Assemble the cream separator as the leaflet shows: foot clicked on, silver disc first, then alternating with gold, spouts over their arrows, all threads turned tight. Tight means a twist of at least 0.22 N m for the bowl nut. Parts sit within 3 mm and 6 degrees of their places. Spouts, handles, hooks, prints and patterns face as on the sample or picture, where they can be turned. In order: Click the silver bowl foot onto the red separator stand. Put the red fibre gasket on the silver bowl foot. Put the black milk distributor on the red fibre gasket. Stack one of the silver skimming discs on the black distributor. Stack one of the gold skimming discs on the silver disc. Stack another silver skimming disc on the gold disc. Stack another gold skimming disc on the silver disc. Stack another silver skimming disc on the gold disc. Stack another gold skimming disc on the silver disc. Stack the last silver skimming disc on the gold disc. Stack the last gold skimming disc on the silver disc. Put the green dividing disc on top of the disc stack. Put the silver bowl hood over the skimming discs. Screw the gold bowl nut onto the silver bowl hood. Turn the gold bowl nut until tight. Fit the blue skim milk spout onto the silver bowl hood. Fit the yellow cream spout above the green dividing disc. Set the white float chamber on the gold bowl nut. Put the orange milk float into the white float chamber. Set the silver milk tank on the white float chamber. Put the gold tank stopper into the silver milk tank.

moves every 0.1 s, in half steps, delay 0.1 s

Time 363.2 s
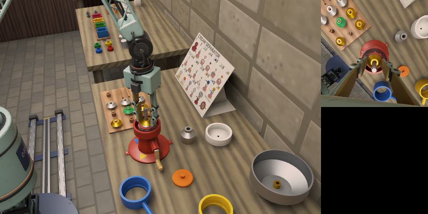C539 R473703484500600500588500452057e422513474

R498504499
R500502500
hold
hold
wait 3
R500486500
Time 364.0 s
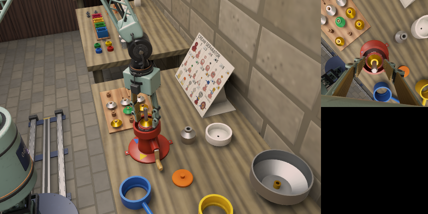C539 R473703484500600500588500452072e423513474

R500470500
R498442504
R496420507
R491406518
R488406532
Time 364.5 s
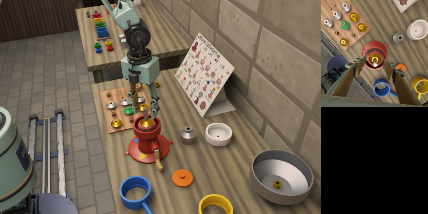C539 R472687486501600500588499452072e410503473

R480424555
R470446575
R462484589
R460514594
R461536595
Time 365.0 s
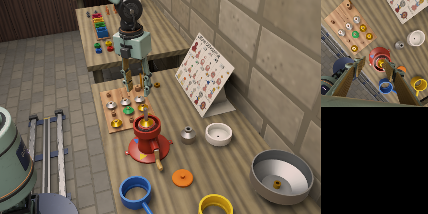C539 R464676505501600499588498452072e398497482

R461548590
R463556587
R464562585
R463566582
R464568581
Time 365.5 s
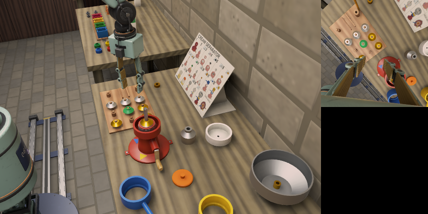C539 R455691528501600498588499452072e402505500

R464568581
R465568579
R465570579
R468572578
R467574575
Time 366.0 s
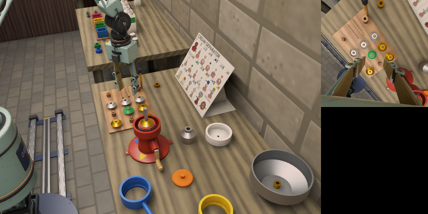C539 R446709549500600498588499452072e407517521

R469574572
R472574567
R476572555
R484556535
R491538518
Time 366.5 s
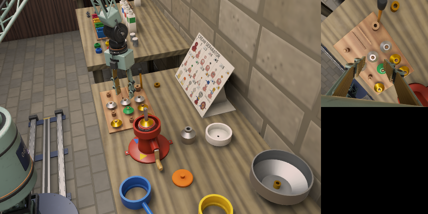C539 R440727564500600498588499452072e410531538

R496520507
hold
hold
hold
R500512500
